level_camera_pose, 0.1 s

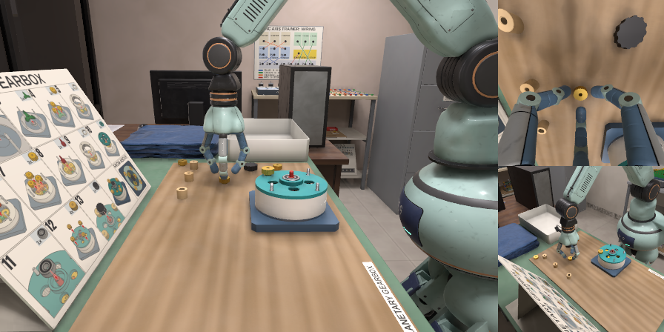R -54 246 721, 0 100 0, 87 0 -49, 36, tips 0 -26 146, 22 13 146, -22 13 146. Base. Camera 288, 0 31 95, 100 -1 0
R486562430500600500587500451036t500500500i500500500m500500500 B500500500

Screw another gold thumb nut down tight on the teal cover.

R486565430500600500587500451032t500504500i497498500m503498500
